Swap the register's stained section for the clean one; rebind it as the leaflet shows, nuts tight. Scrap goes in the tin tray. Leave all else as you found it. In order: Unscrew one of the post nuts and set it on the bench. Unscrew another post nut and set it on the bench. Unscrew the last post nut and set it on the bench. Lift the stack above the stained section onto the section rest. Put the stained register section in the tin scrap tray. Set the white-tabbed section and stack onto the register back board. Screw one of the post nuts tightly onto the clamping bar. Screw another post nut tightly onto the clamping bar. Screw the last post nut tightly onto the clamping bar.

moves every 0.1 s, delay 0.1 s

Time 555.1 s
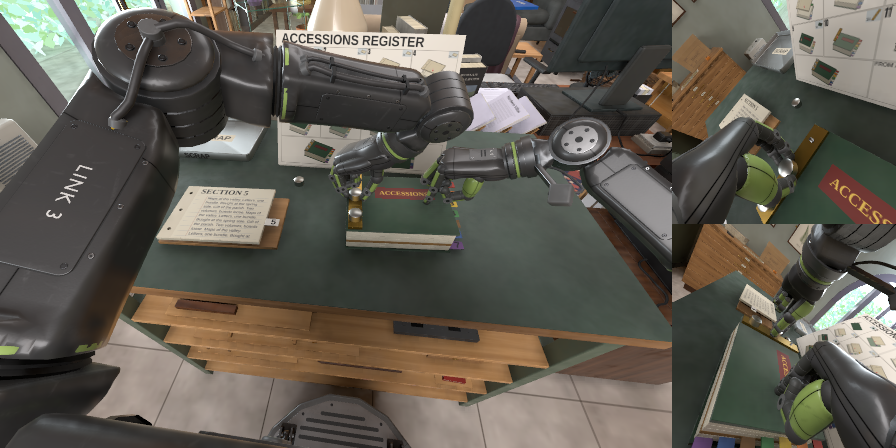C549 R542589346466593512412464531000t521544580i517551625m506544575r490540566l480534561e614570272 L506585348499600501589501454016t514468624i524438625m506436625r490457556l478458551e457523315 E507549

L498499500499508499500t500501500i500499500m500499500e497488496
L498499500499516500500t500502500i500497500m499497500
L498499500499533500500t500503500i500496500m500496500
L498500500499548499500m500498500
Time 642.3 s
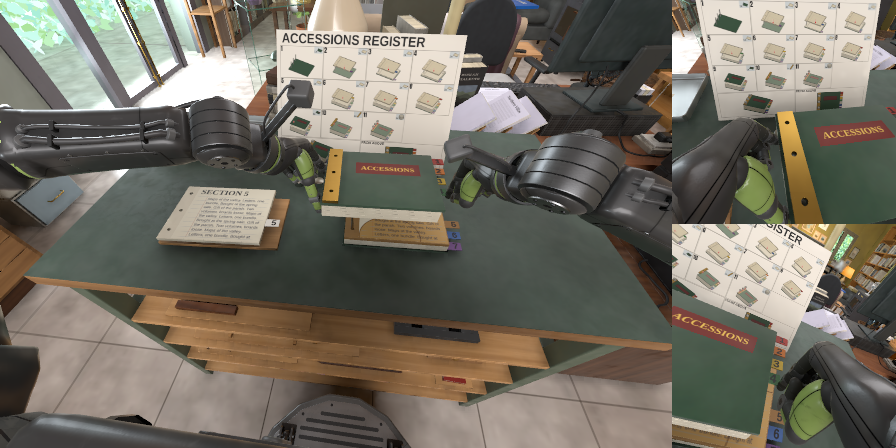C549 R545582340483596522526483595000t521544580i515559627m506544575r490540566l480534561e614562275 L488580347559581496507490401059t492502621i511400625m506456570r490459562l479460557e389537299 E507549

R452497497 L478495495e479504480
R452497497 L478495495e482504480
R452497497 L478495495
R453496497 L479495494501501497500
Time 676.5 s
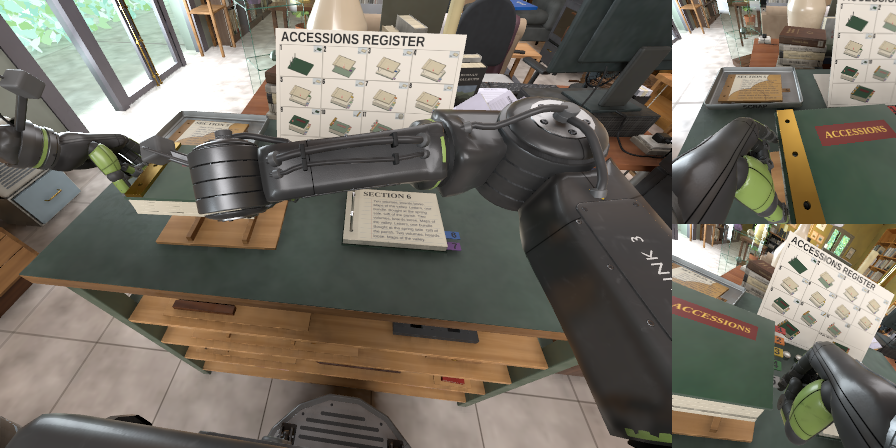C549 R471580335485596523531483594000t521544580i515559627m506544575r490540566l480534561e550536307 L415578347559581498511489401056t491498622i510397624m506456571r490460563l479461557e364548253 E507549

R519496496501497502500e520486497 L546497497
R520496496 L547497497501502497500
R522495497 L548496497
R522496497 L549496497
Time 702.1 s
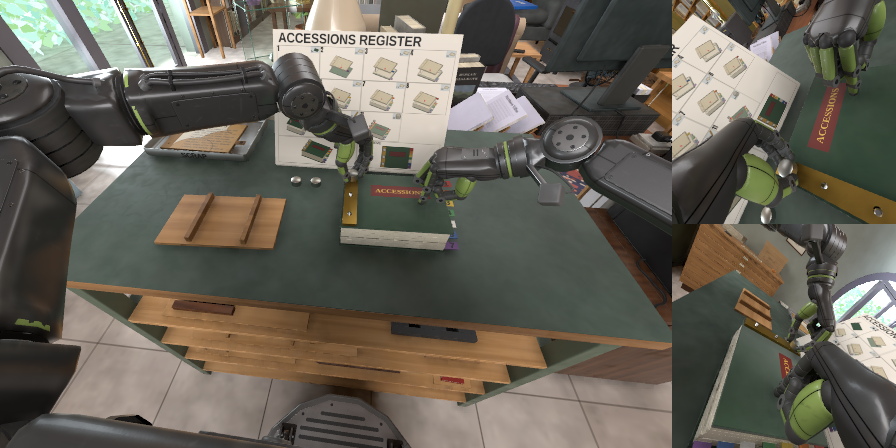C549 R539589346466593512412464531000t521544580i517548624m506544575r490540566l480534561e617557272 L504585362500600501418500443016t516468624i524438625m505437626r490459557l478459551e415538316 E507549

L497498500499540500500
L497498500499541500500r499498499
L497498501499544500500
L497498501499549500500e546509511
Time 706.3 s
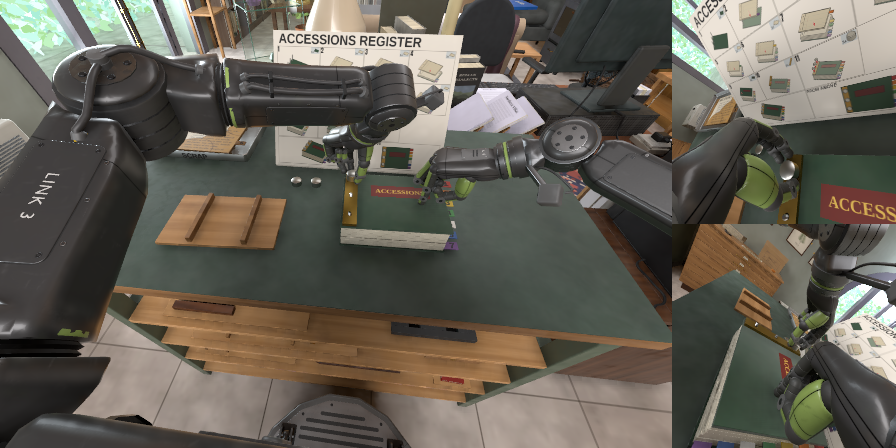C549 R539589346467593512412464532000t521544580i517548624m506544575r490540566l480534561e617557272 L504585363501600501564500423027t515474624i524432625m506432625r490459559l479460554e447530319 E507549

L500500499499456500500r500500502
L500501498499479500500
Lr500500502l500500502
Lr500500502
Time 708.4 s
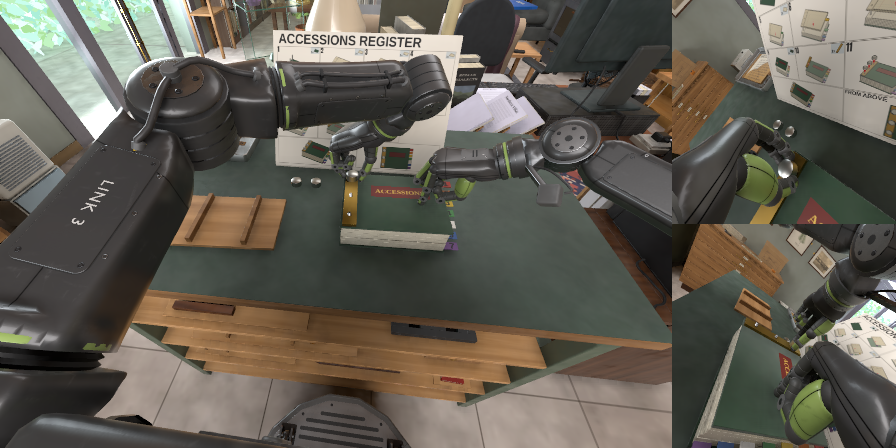C549 R539589346466593512412464532000t521544580i517548624m506544575r490540566l480534561e616557272 L505585363500600500579500438017t515469624i524438626m506436626r490460565l478461559e452530318 E507549

L498499499500554499500r500500497
L498499498500556499500t500486496i499507498m500507497r500500497l501500498
L498499498500557500500t500484495i499508498l500500498e447505496
L497499498500556500500t500483494i498509497m500508496r500500497l500500498
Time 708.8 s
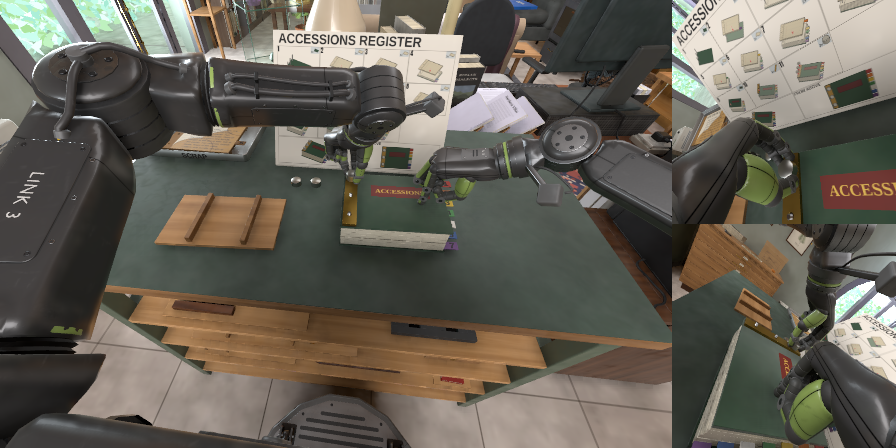C549 R539589346466593512412464532000t521544580i517548624m506544575r490540566l480534561e617557272 L505586362500600500510500400016t516469624i524438626m506437626r490460561l479460556e430530318 E507549

L497499499500552499500t500484495l500500498
L497499499500549499500r500499497l500499498e469515495
L497499500500545499500l500499498
L497498500499543499500
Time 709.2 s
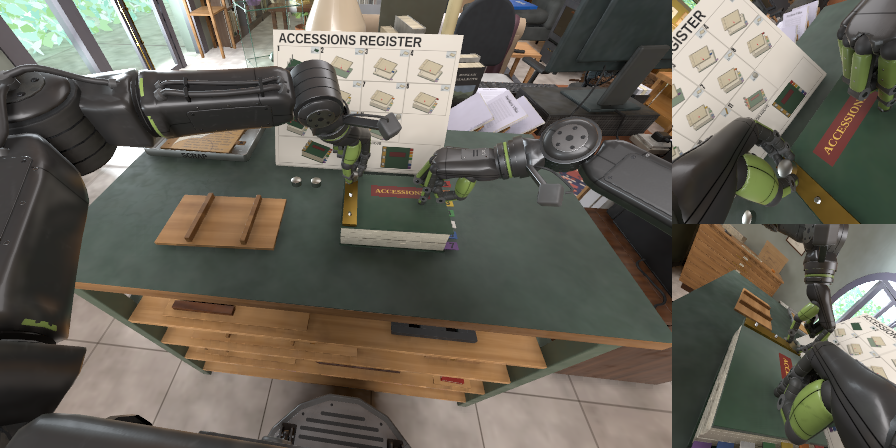C549 R539589346466593512412464532000t521544580i517548624m506544575r490540566l480534561e617557272 L504586362499600500438500422016t516468624i524437626m506436625r490459558l479460553e416537316 E507549

L497498500499542499500t500485495i499510497m500510497r500499499l500499498
L497498500500541499500e505515504
L498498500500541499500
L498498501500543500500t500485495m500510496r499499499
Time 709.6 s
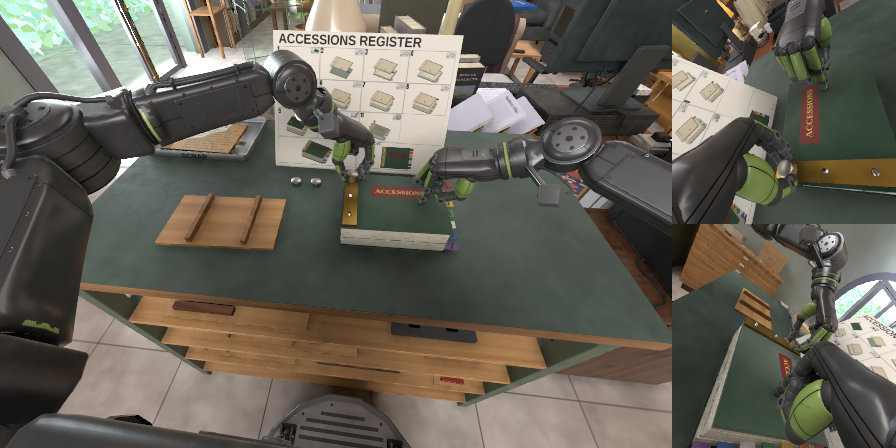C549 R539589346467593512412464532000t521544580i517548624m506544575r490540566l480534561e617557272 L504586362500600501404500472016t515468624i524438626m506436626r490458557l478459551e418544318 E507549

L497498501499548500500
L498498501500549500500e547505509
L498498501500545500500
L498498501500539500500
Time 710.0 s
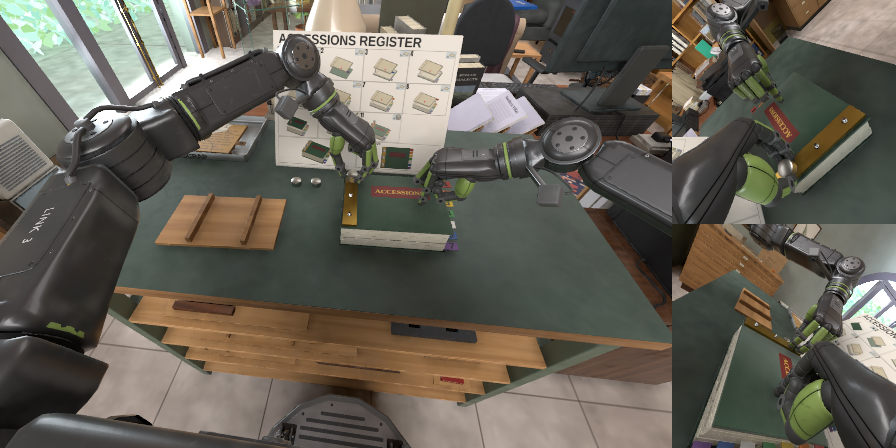C549 R539589346467593512412464532000t521544580i517548624m506544575r490540566l480534561e617557272 L503586362500600500406500533016t515468624i524438626m506436626r490458556l478458551e430548321 E507549

L498498501500534500500
L498498500500521500500
hold
Lt500487496i498508497m500509496
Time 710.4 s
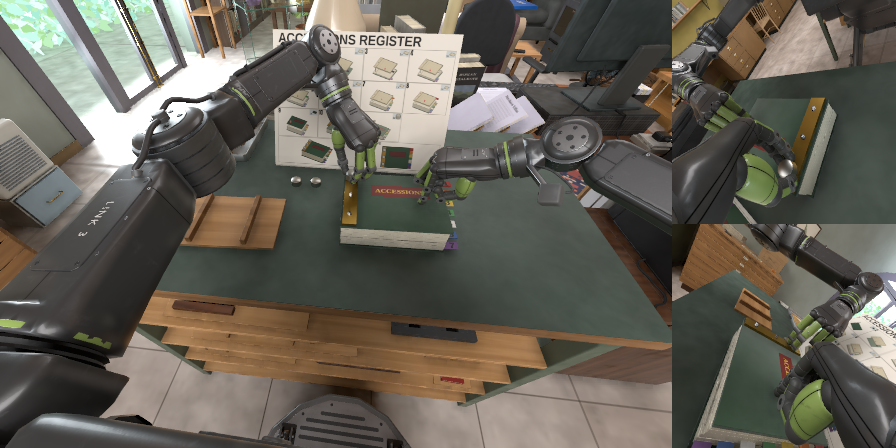C549 R539589346466593512412464532000t521544580i517548625m506544575r490540566l480534561e616557272 L503586362501600499432501573016t515468624i524438626m506436626r490457556l478458551e451546321 E507549

L498498500501500501500
Lt500489497i499507498m500508497
Lt500496499i500502499m500503499
L498498500500498500500t500501500i500499500m500499500
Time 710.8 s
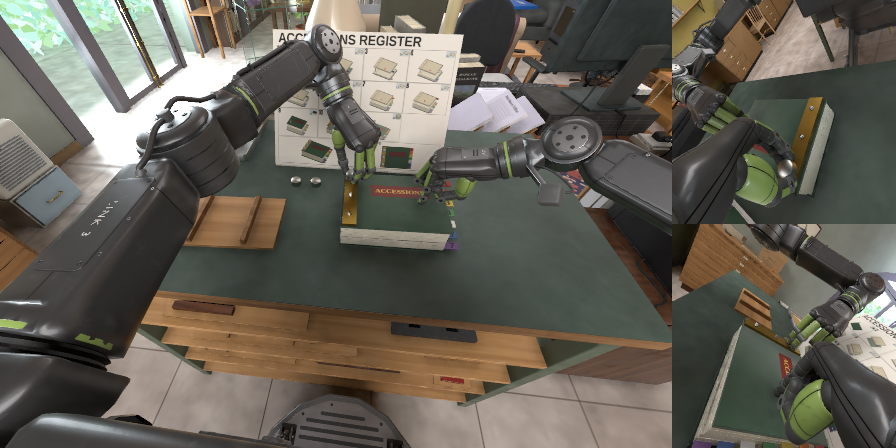C549 R539589346466593512412464532000t521544580i517548625m506544575r490540566l480534561e616557272 L503586362500600500432500573017t514468624i524438625m507435626r490457556l478458551e451546321 E507549

L498498500500492500500t500503500i500497500m500497500
L498498499500483500500t500505500i500495500m500496500e471502503
L499499499500470500500
L499500499500459500500i500498500m500498500e445502498
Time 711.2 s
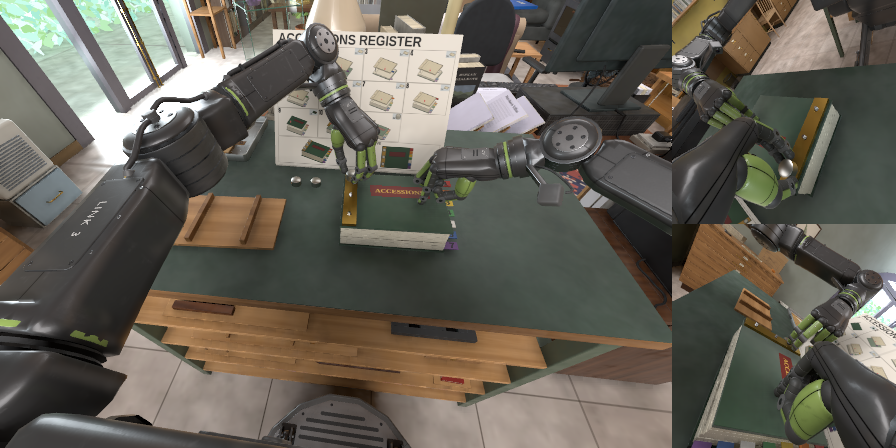C549 R539589346466593513412464532000t521544580i517548625m506544575r490540566l480534561e617557272 L503585363499600500420499560025t514472624i525434626m507431626r490457556l478458551e439546322 E507549

L500500498500454499500
L500500498500452499500i500499500m500501500r500501501l500501501e451490490
L501500498500453499500r500501502
L501500498500456499500i499499500m500501499r501503503l501502505
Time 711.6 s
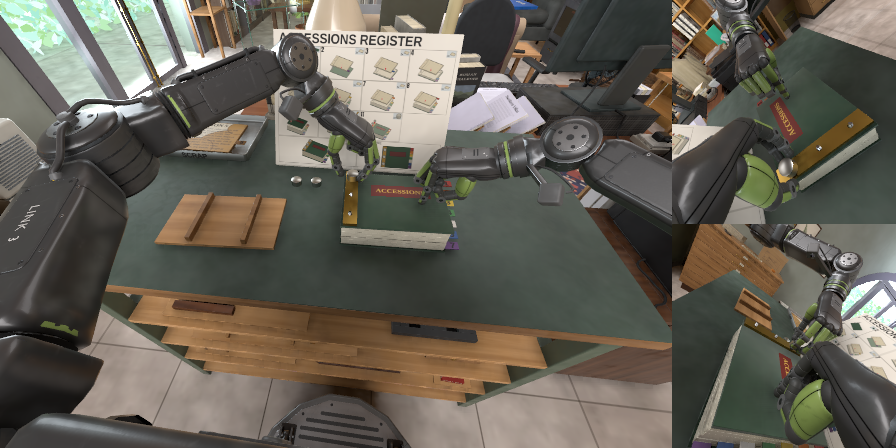C549 R539589346467593513412464532000t521544580i517547624m506544575r490540566l480534561e617557272 L503585363499600500400499505028t514474624i525432626m507430626r490458556l478459551e423545319 E507549

L501500498500459499500t501501500i499500500m500501499r500501505l501500504e485476492
L501500499500459499500l501501503
L501499499500460499500r500499503l500500502
L501500499500460500500r500499503e510485500
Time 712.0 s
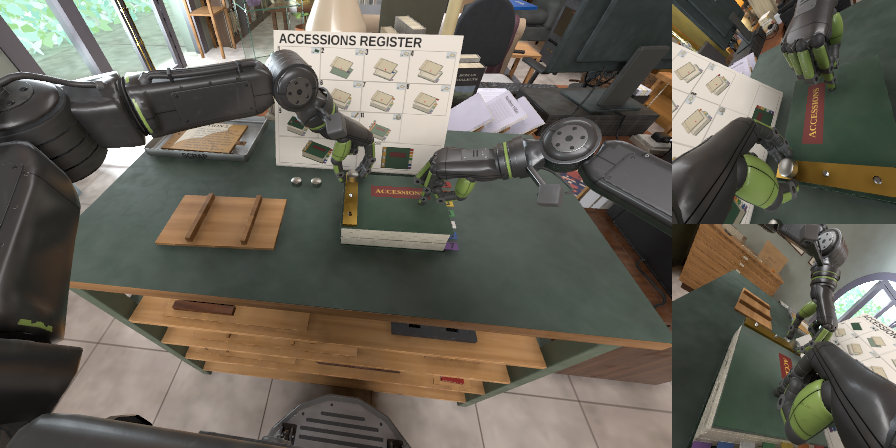C549 R539589346467593513412464532000t521544580i517548624m506544575r490540566l480534561e617557272 L504586362500600500421500439028t515474624i524432626m507432625r490460562l479460556e416533315 E507549

L501499500500456500500r500500502l500500502e517499505
L501499501500450500500r500500502
L501500501500446500500r500500502l500500502
L501499501500444500500r500500502
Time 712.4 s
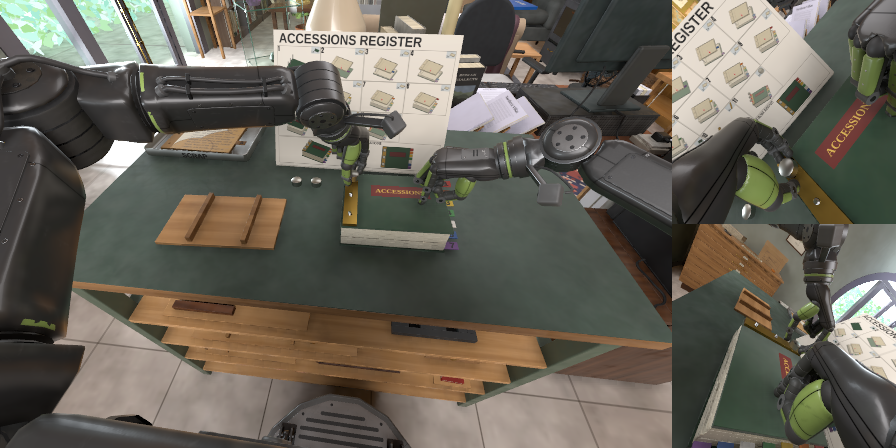C549 R539589346467593512412464532000t521544580i517548624m506544575r490540566l480534561e617557272 L504585362500600500478500403028t515475624i524432626m507432625r490459564l478460558e427530318 E507549

L501499500500443501500
L500499500500443501500l501500501
L500500500499444501500e554504499
L500499500499445500500
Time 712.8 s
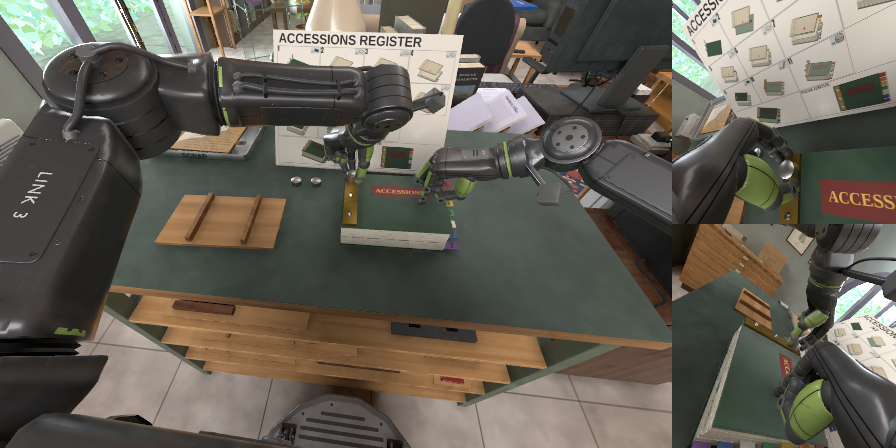C549 R539589346467593512412464532000t521544580i517548625m506544575r490540566l480534561e617557272 L505585363501600501557500418028t515475624i524432626m507432625r490459566l479460559e448530319 E507549

L500499499499458501500
L500500498499481501500
L499500499
L498500499500500500500
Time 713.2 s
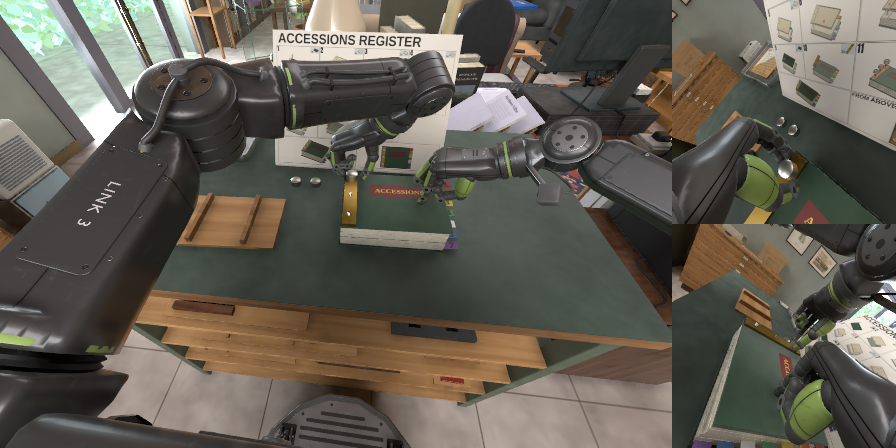C549 R539589346466593512412464532000t521544580i517548625m506544575r490540566l480534561e616557272 L505585363500600500589500454028t515475624i524432626m507432625r490459566l479460559e458533318 E507549

hold
Lt500499500i500502500m500501500
Lt500495500i500506500m500505500
hold
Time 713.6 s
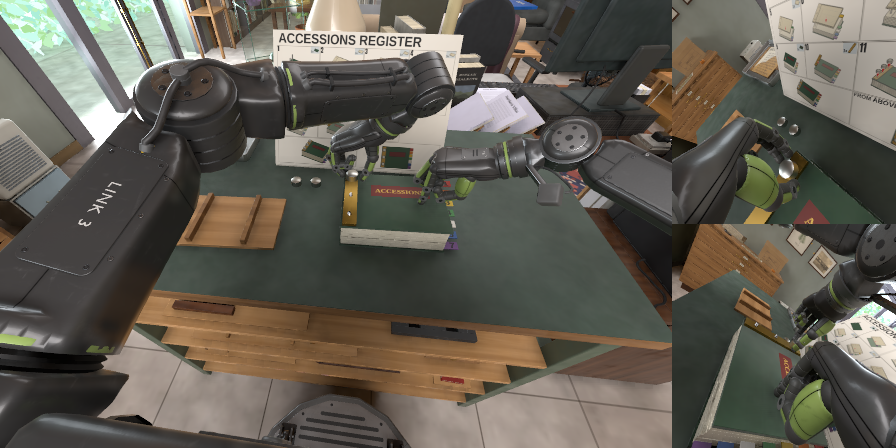C549 R539589346467593513412464532000t521544580i517548625m506544575r490540566l480534561e616557272 L505585363500600500589500454027t515474624i524433626m507432625r490459566l479460559e459533318 E507549

L499500500500501500500t500496500i500506500m500505500
L499500500500502499500t500496500i500501500m499500500
L500499500500506499500t500496499i499503499m500503499
L500499499500511500500t501490497i499505498m500506498r500500497l500500498e492492500
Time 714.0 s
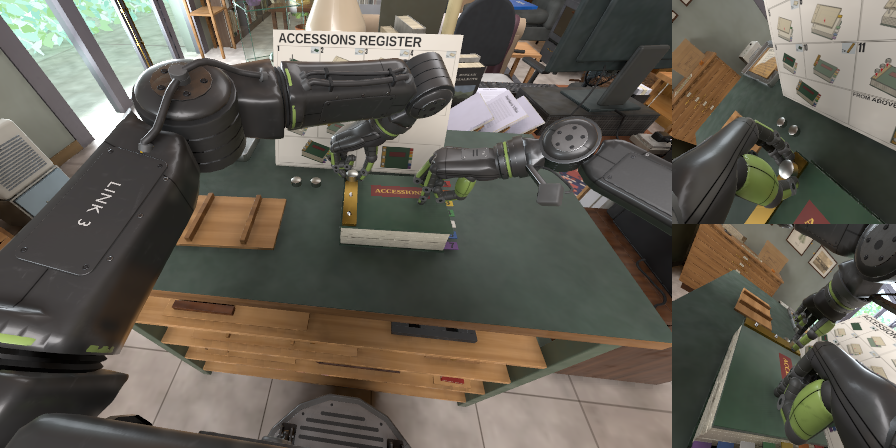C549 R539589346467593513412464532000t521544580i517548624m506544575r490540566l480534561e617557272 L505585363500600500588500452020t515470625i524437626m506435626r490459566l479460559e457533318 E507549

L499500499500525500500t501485495i499509497m500510496
L498499499500542500500t501485495r500500497l501500497e462488502
L497499499500552500500t500485495i499508497m499510496r500500497
L497499498500555499500l501499498
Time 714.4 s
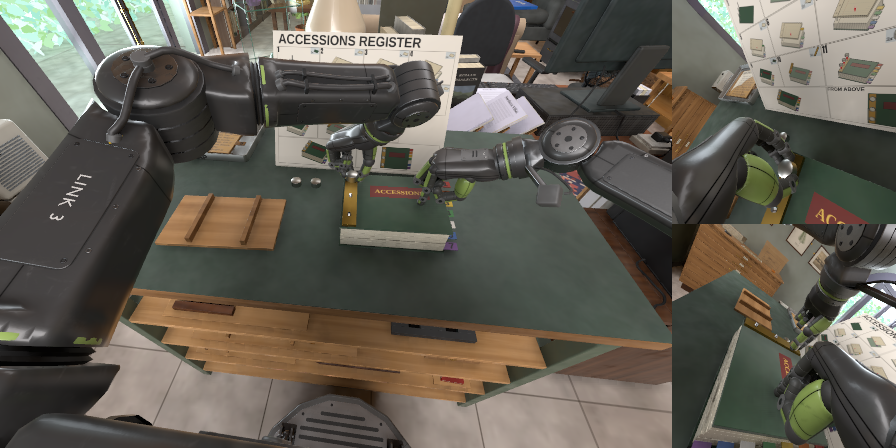C549 R539589346466593512412464532000t521544580i517548625m506544575r490540566l480534561e616557272 L505586363500600500556500417016t517468624i524439625m506436625r490459563l479460557e443529319 E507549

L497499498499556499500i498507498r500500497l500500498
L497499499499555500500t498485495l500500498
L497498499500553500500r500500497l500500498e457512494
L497498499500549499500
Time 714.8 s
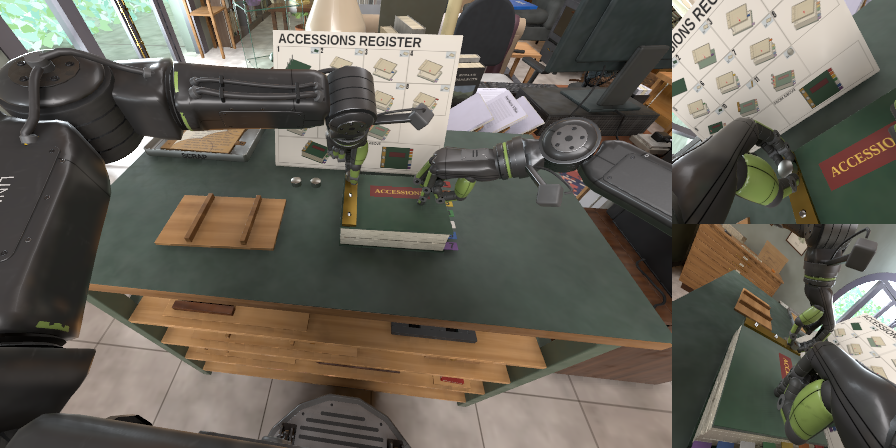C549 R539589346466593512412464532000t521544580i517548625m506544575r490540566l480534561e617557272 L505586362499600500476499403016t517468624i524438625m506436625r490460560l479460554e422533317 E507549

L497498499500546499500r500499497l500499498
L497498500500544499500
L497498500499542499500t497486495i499509497l500499498
L497498500499541499500e502515503
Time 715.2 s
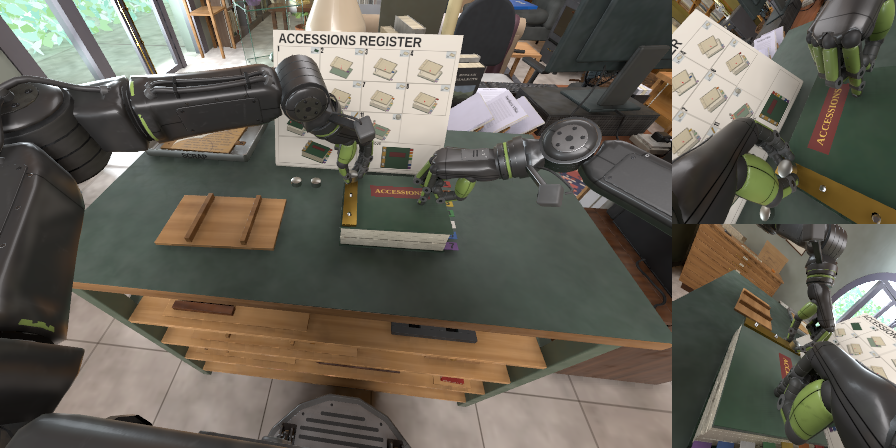C549 R539589346466593512412464532000t521544580i517548625m506544575r490540566l480534561e617557272 L504586362499600501420500440016t517468624i523438625m506436625r490459557l479459552e415540317 E507549

L497498501499541499500r499499499l500499499
L497498501500542499500e518513507
L497498501500545499500
L497497502500549500500
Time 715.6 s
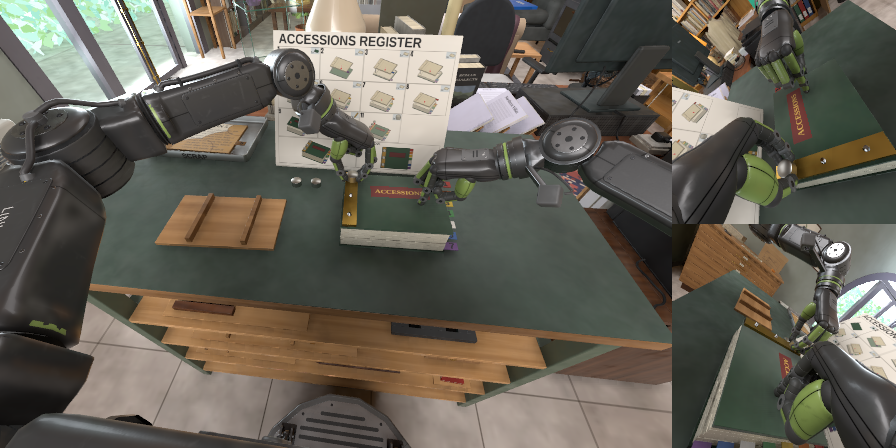C549 R539589346467593513412464532000t521544580i517548625m506544575r490540566l480534561e617557272 L504586362500600501400500498016t516468624i524439625m506435625r490458556l478458551e422546319 E507549

L497497502499548500500
L498497502499542500500
L498497502500538500500
L498497501500527500500
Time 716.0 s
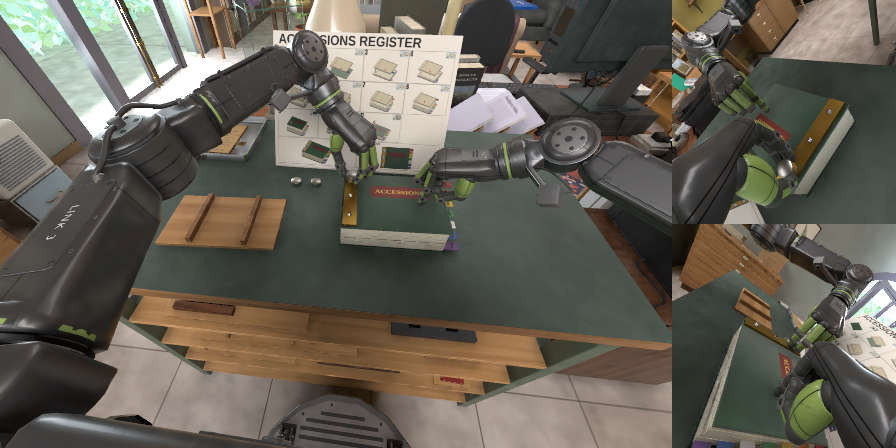C549 R539589346467593513412464532000t521544580i517548625m506544575r490540566l480534561e617557272 L503586362500600500420500560016t516468624i524439625m506435626r490458556l478458551e445547322 E507549

hold
L498497500499503501500
hold
Lt498487496m500511496r500499500
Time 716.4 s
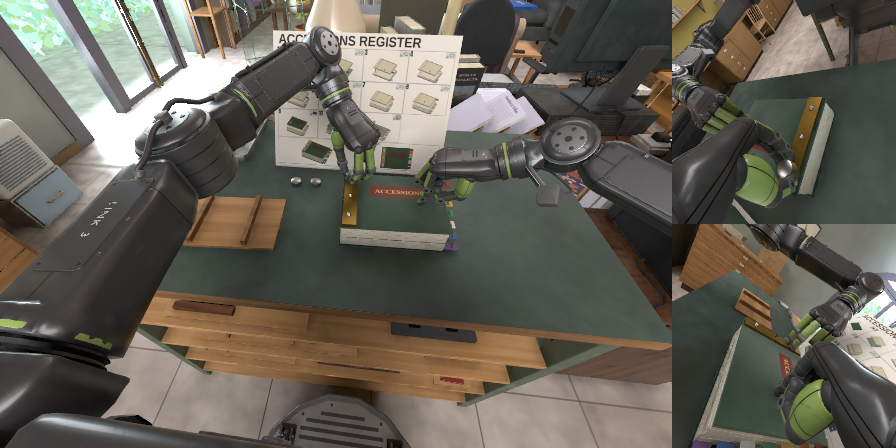C549 R539589346467593513412464532000t521544580i517548625m506544575r490540566l480534561e617557272 L503586363500600500433500574016t515467624i524439625m506435626r490458556l478458551e451546321 E507549

L499499500500500500500
hold
hold
L499499500
hold
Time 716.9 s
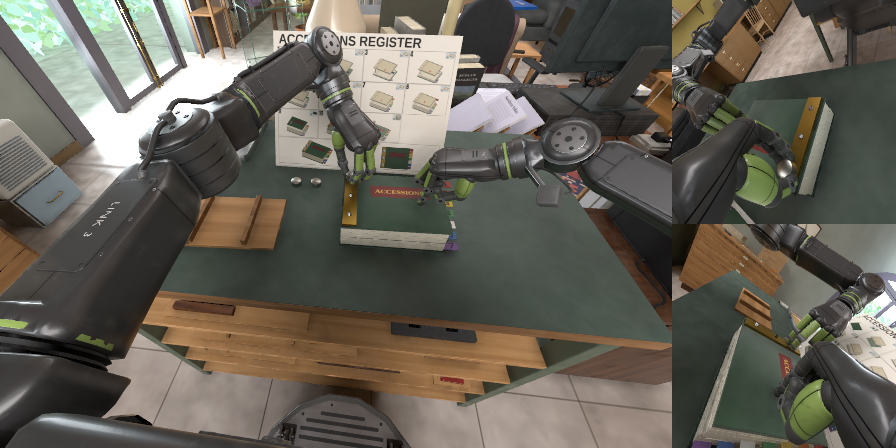C549 R539589346467593513412464532000t521544580i517548625m506544575r490540566l480534561e617557272 L503587363500600500433500574016t515468624i524439625m506435626r490457556l478458551e451546321 E507549

Lt498492498i499504499m500506498
L498497500500498500500t500499500i500501500m500501500
L498497500500495501500t500502500i500498500m500498500
L498498500499489501500t500504500i500496500m500496500
L498498500499478500500
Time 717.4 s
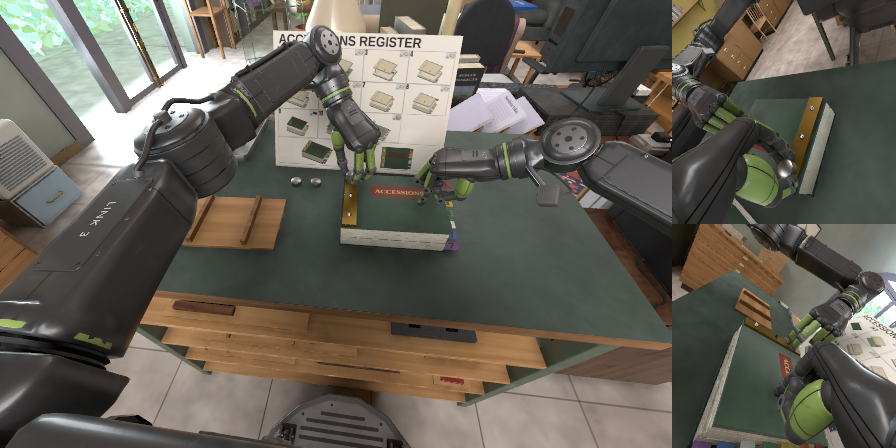C549 R539589346466593512412464532000t521544580i517548625m506544575r490540566l480534561e617557272 L503586363500600501429499571020t515470624i524437625m506433626r490457556l478458551e448546321 E507549

L499499499500465499500
L499499498500456500500e443505496
L499499498499453500500
L500499498499452499500e457488491
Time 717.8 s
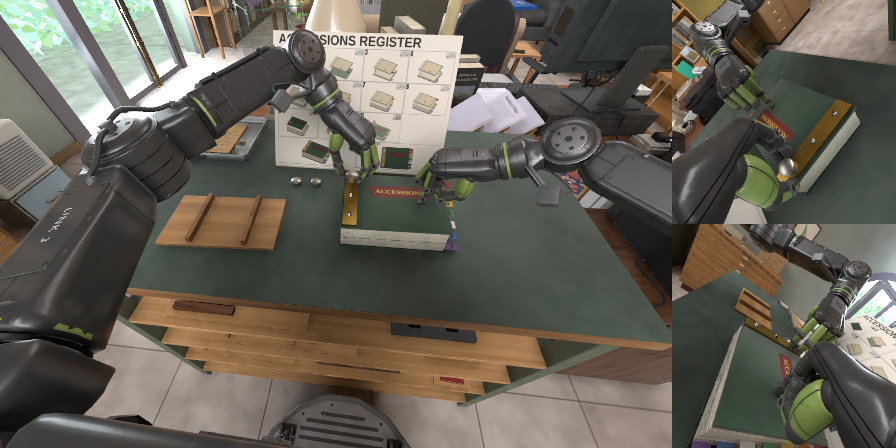C549 R539589346467593513412464532000t521544580i517548624m506544575r490540566l480534561e617557272 L503585363499600501403499524025t515472624i524434626m506431626r490457556l478458551e426548320 E507549

L501500499500453499500i500501499m500501500
L501500499500456499500
L500501499500458499500e487477493
L500499499500458500500
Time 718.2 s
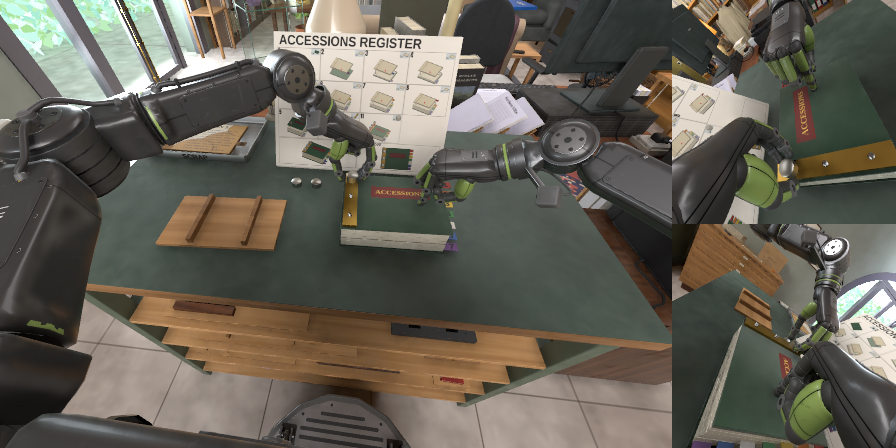C549 R539589346467593513412464532000t521544580i517548625m506544575r490540566l480534561e617557272 L504586362499600500406499465025t515473624i524434625m506431626r490457556l478458551e416543317 E507549

L500499499500458500500i499500500e505485499
L501499500500457500500i499501500
L501499501500453500500
L501499501500449500500
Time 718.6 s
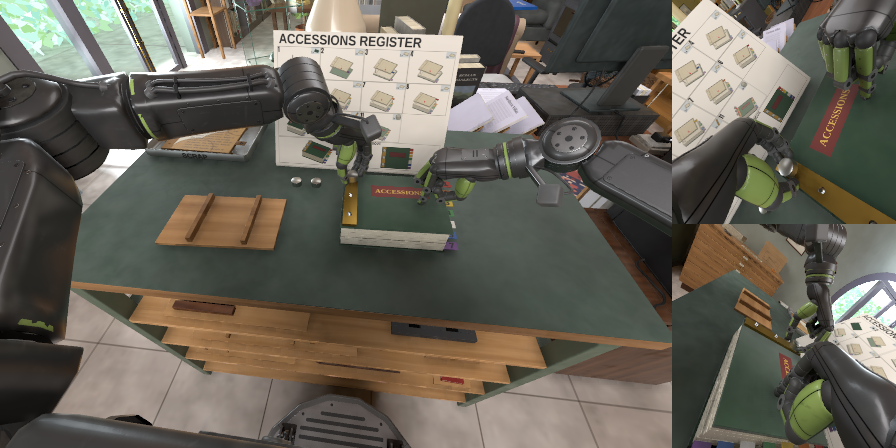C549 R539589346467593513412464532000t521544580i517548625m506544575r490540566l480534561e617557272 L504586362500600500451500413025t515473624i524434625m506432626r490457556l478458551e420533317 E507549

L501500500500446500500
L500499501500444500500
L500499501500443501500
L500500500500444501500i500498501r500501502l500501501e555501501
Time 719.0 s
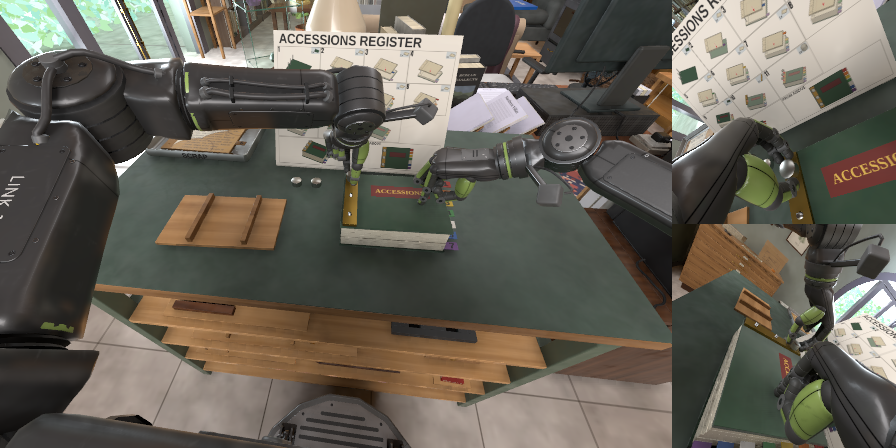C549 R539589346467593513412464532000t521544580i517548625m506544575r490540566l480534561e617557272 L504585363501600500530500405025t515473624i524435625m506432626r490457556l478458551e440531320 E507549

L501500500500445500500
L501500500499450500500
L500500499499469501500l501500501
Lt500501500m500500499r500500503l501502502
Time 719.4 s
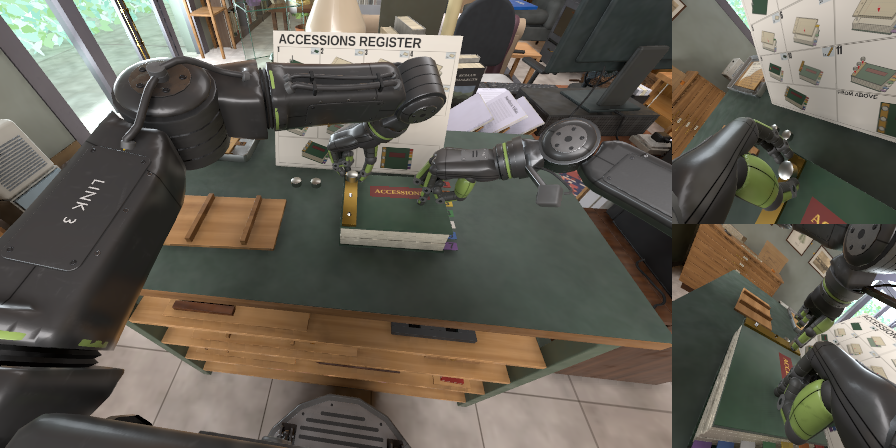C549 R539589346466593512412464532000t521544580i517548625m506544575r490540566l480534561e616557272 L505586363500600500587500451026t515473624i524433626m506432626r490458558l478459552e458534318 E507549

L498499499500499500500r500500504l501502505
Lr500501503
Lt500496500i500506499m501505500r500501506l500500506
Lm501504500l500500504
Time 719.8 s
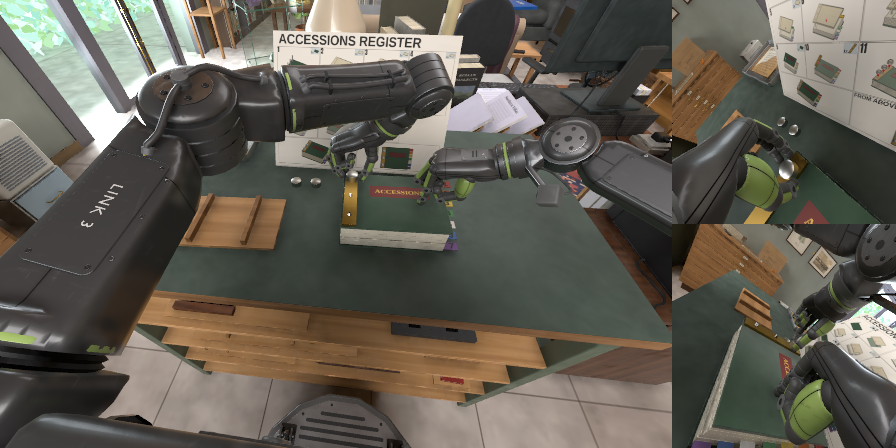C549 R539589346467593513412464532000t521544580i517548625m506544575r490540566l480534561e617557272 L505586363500600500589500454027t515474624i524433626m506432625r490459562l479461556e458534318 E507549

L500500500500501500500i500506500m500505500
Lt500501500i499500500m500501500
L499499499500503500500t501494498i499502499m500503498r500500499l501500499
L499499499500509500500t501487496i499505498m500506497r500500497l501500497
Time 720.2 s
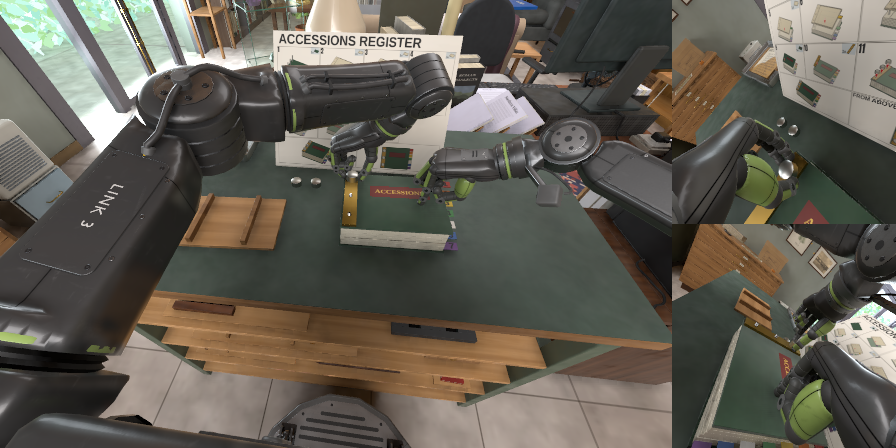C549 R539589346467593513412464532000t521544580i517548625m506544575r490540566l480534561e617557272 L505586363500600500588500453021t515471624i523437626m506435626r490459566l478461560e458534318 E507549

L499499499500517500500t501484495i499508497m499508496e486489500
L498499499500533499500m499508497r500500497l501500497
L498499499499548499500r500500497l501500497
L497499499499554500500i499507498
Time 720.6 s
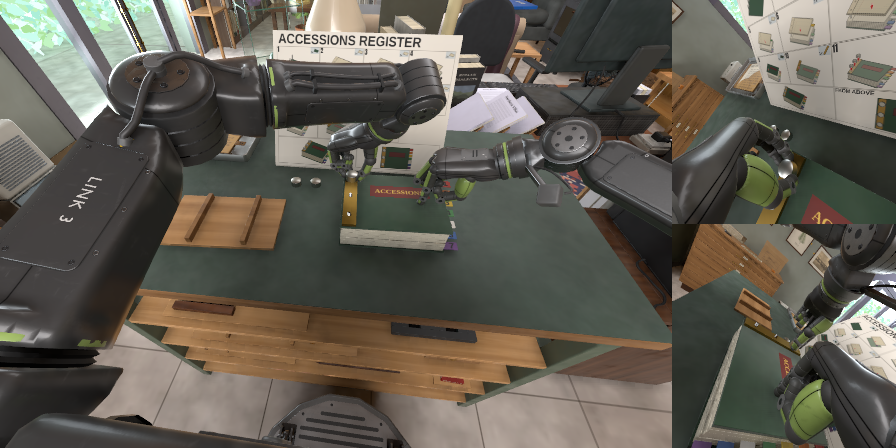C549 R539589346466593512412464532000t521544580i517549625m506544575r490540566l480534561e616557272 L505586363500600500565500424017t516469623i523438625m506436624r490460562l479461556e445530319 E507549

L497499499500556500500r500500497l500500498
L497499498500556499500t499486496l500500498e447506496
L497499499500555499500r500499497l500500498
L497499499500552499500
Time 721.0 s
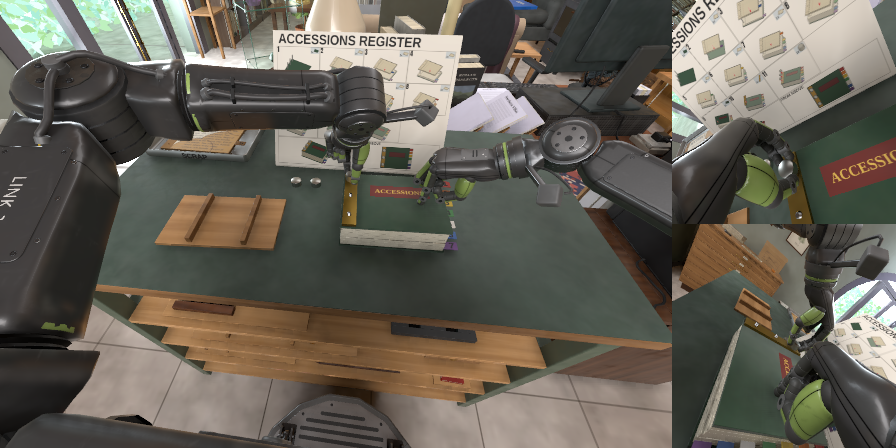C549 R539589346466593512412464532000t521544580i517548625m506544575r490540566l480534561e617557272 L504586362499600500487500401017t517468623i524437625m505436625r490460559l479461554e424533318 E507549

L497499499500549499500t498487496r500499498l500499499e469514494
L497499500500546499500
L497498500500543499500
L497498500500542499500t498488496r499499499l500499499
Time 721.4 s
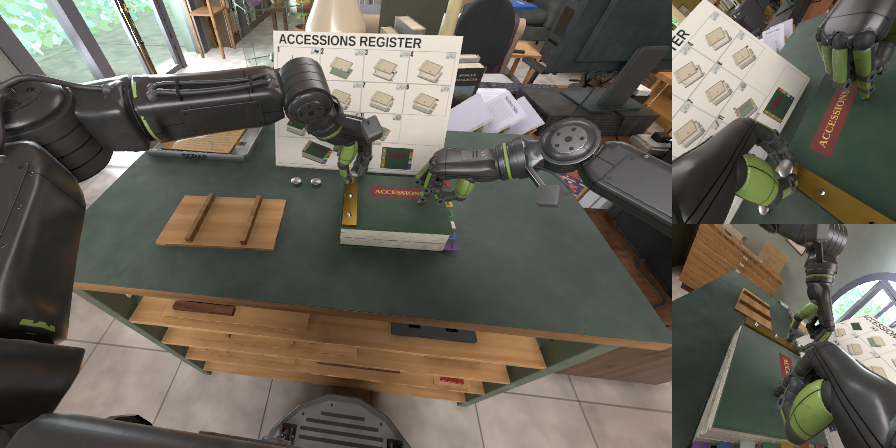C549 R539589346466593513412464532000t521544580i517548625m506544575r490540566l480534561e617557272 L504586362499600500425500434017t516468623i524437625m505435625r490459557l479460552e415540316 E507549

L497498501500542499500e506517504
L498498501500543499500
L498498501499545500500e526513508
L498498502499549500500
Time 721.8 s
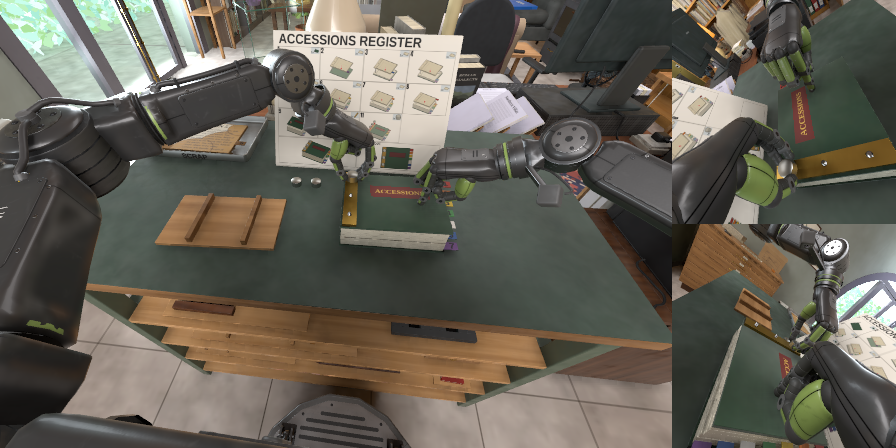C549 R539589346467593513412464532000t521544580i517548625m506544575r490540566l480534561e617556272 L504586362499600501400500491017t515468623i524437625m505435625r490458556l478459551e421546319 E507549

L498498502500549499500
L498498501500544499500
L498498501500539500500
L499498501499532500500
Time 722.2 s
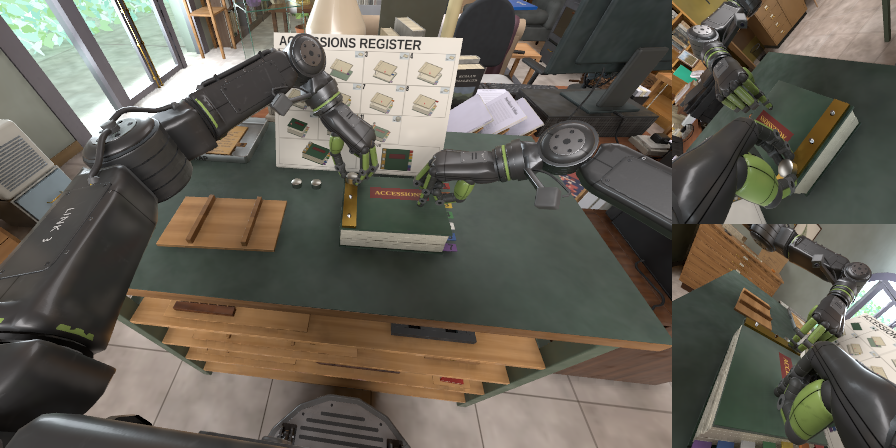C549 R539590346467593513412464532000t521544580i517549625m506544575r490540566l480534561e617557272 L503587363500600501417500556017t515468623i524437625m505435625r490458556l478459551e443548322 E507549

L499498500499518500500
hold
L498497499
hold
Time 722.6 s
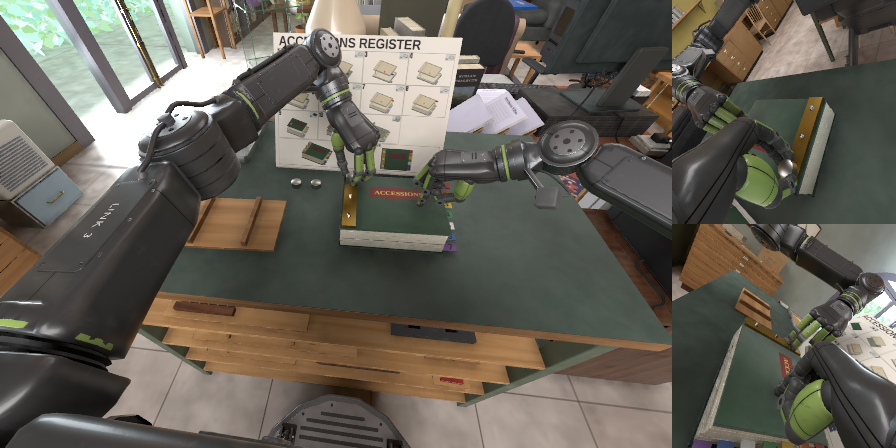C549 R539590346467593513412464532000t521544580i517549625m506544575r490540566l480534561e617557272 L503587363501600500432500573017t515468623i524437625m505435625r490458556l478459551e451547321 E507549

Lt499492498i499505499m501506498l500499500
Lt500498500i500501500m500502500l500499500
L499498499500497500500t500502500i500498500m500499500l500501500
L499498499500490500500t500503500i500497500m499497500l500501500
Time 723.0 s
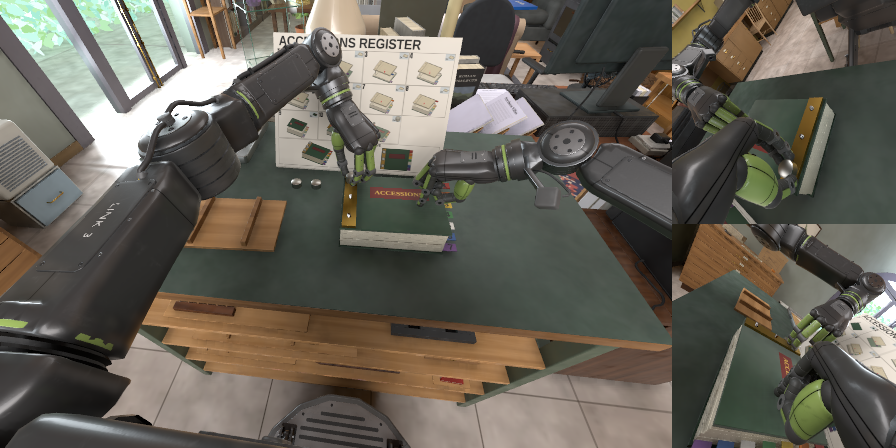C549 R539590346467593513412464531000t521544580i517549625m506544575r490540566l480534561e617557272 L503587363500600500432500573019t515469624i524437625m506434626r489458556l478458551e450547321 E507549

L498499499500481500500m500498499
L498500499500469500500
L499500498500458500500m500501500e445507497
L500500498500453499500m500501500
